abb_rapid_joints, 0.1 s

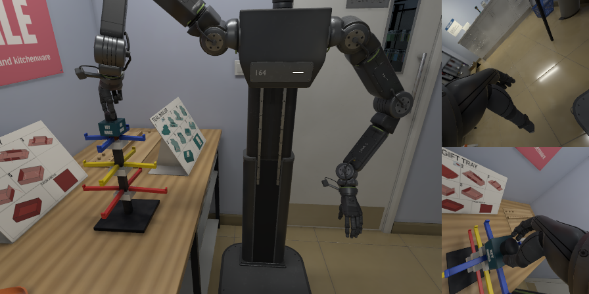R joints -16 138 -27 119 -73 69 -21, 269 -509 1175, -1 1 -100, -79 -61 0, 40, tips 13 13 104, 20 66 105, 5 66 105, -8 33 55, -18 33 50. L joints -14 46 -67 82 -59 -39 123, 171 268 716, 0 0 -100, -100 0 0, 81, tips 13 10 103, 18 -89 104, 3 -90 105, -11 -90 102, -24 -88 86. Torso joints 917. Base. Camera 1001 -115 1386, -92 -8 -39, -8 100 -2
T_ROB_R: MoveAbsJ [-15.8,137.7,-27.5,118.9,-72.5,68.6,-21.5], vmax, fine, tool0;
T_ROB_R: g_MoveTo 40.3;
T_ROB_R: Set_thumb [12.8,12.8,104.5];
T_ROB_R: Set_index [20.0,65.6,105.4];
T_ROB_R: Set_middle [5.1,65.7,105.2];
T_ROB_R: Set_ring [-8.1,33.4,55.5];
T_ROB_R: Set_little [-17.9,32.8,50.1];
T_ROB_L: MoveAbsJ [-14.3,46.1,-66.8,82.1,-58.6,-39.2,122.9], vmax, fine, tool0;
T_ROB_L: g_MoveTo 80.6;
T_ROB_L: Set_thumb [12.6,10.4,103.3];
T_ROB_L: Set_index [17.7,-89.0,104.3];
T_ROB_L: Set_middle [3.4,-89.5,105.3];
T_ROB_L: Set_ring [-10.6,-90.1,102.1];
T_ROB_L: Set_little [-23.7,-87.9,85.7];
Set_torso [916.8];
Set_base [0.0,0.0,0.0];

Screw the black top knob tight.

T_ROB_R: MoveAbsJ [-4.6,136.7,-34.9,131.9,-100.5,61.5,-33.1], vmax, fine, tool0;
T_ROB_R: g_MoveTo 40.0;
T_ROB_R: Set_thumb [12.1,12.6,104.5];
T_ROB_R: Set_index [20.1,65.4,105.4];
T_ROB_R: Set_middle [5.8,66.5,105.0];
T_ROB_R: Set_ring [-8.1,33.3,55.5];
T_ROB_R: Set_little [-17.8,32.8,50.2];
T_ROB_L: MoveAbsJ [-14.3,46.0,-66.8,82.0,-58.7,-39.2,122.9], vmax, fine, tool0;
T_ROB_L: Set_thumb [12.6,10.3,103.3];
Set_base [-0.1,0.0,0.0];
